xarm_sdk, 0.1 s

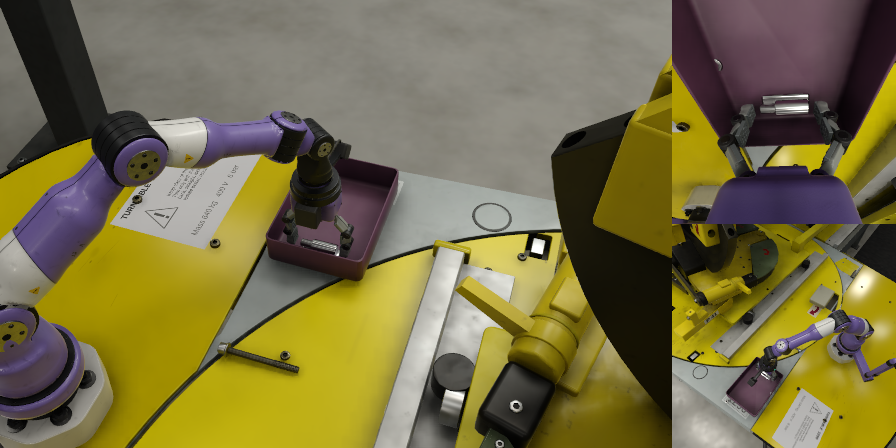R 411 74 25, 0 0 -100, 70 -71 0, 70. Camera 149 -560 850, 28 60 -75, 90 -44 -2
arm.set_servo_cartesian([410.7, 74.4, 25.2, -179.9, 0.2, 44.8])
arm.set_gripper_position(727)

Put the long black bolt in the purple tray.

arm.set_servo_cartesian([409.7, 72.8, 51.6, -180.0, 0.1, 43.1])
